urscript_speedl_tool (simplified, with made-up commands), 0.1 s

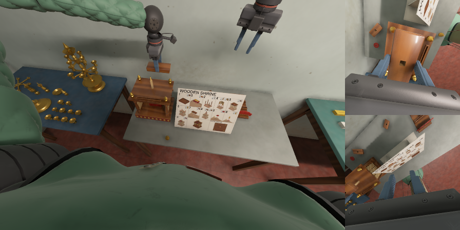R 283 259 468, 0 100 0, 85 0 -52, 36. L -79 410 566, 1 100 0, -16 0 -99, 58. Base. Head 9 59. Camera 1588, 0 86 51, 100 0 0

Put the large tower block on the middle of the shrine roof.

right: speedl(in_tool([-0.003, -0.004, -0.001, 0.00, 0.00, 0.00]), a=5)
right: rq_move(172)
left: speedl(in_tool([-0.169, 0.036, 0.017, 0.03, 0.01, 0.00]), a=5)
left: rq_move(145)
set_base([0.000, 0.000, 0.00])
set_head([0.00, 0.00])
